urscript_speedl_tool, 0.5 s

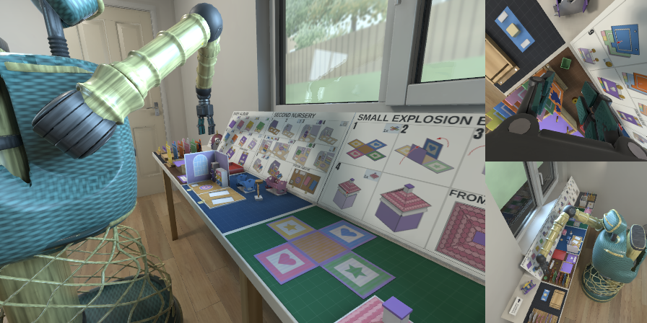R -211 141 1296, -1 100 -1, 91 0 -42, 52. Camera 304, -1 24 97, 100 5 0

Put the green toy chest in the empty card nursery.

speedl(in_tool([0.032, -0.014, 0.175, 0.00, 0.00, -0.02]), a=5)
rq_move(137)
